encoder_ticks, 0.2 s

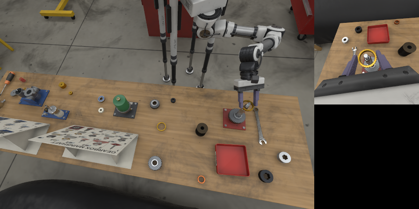R joints -60 87 65 127 115 83 -51, 761 -37 1003, 72 -16 -68, -22 -98 -1, 54. Torso joints 536. Base. Camera 943 -468 1715, -43 5 -90, 32 94 -10
1369,3040,2785,3489,3356,2990,1469,54,536,0,0,2048

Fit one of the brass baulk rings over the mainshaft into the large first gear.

1352,2997,2846,3517,3420,2964,1460,44,535,0,0,2048
